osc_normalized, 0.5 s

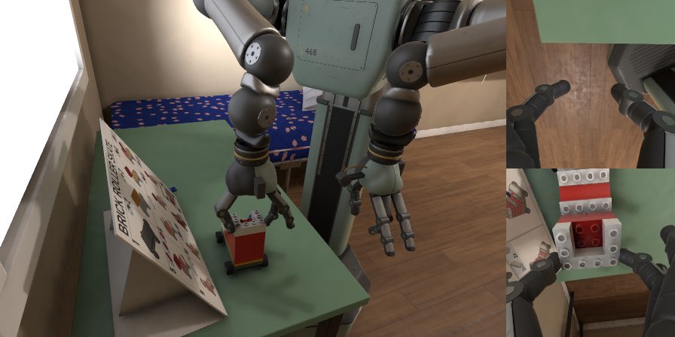R 558 82 137, -3 1 -100, -83 56 3, 57, tips 0 -39 145, 23 78 145, 0 36 146, -23 78 145. L 379 252 130, -1 0 -100, -56 -83 0, 44, tips 0 32 145, 23 -103 129, 0 -30 147, -23 -103 129. Base. Camera 928 355 530, -70 -51 -50, -62 79 5

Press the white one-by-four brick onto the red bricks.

[-0.002, -0.002, -0.018, 0.000, 0.000, 0.000, 0.34, 0.000, 0.000, 0.000, 0.000, 0.000, 0.000, 0.000, 0.000, 0.000, 0.000, 0.000, 0.000, 0.000, 0.000, 0.000, 0.000, 0.000, 0.000, 0.31, 0.000, 0.000, 0.000, 0.000, 0.000, 0.000, 0.000, 0.000, 0.000, 0.000, 0.000, 0.000, 0.000, 0.000, 0.000]
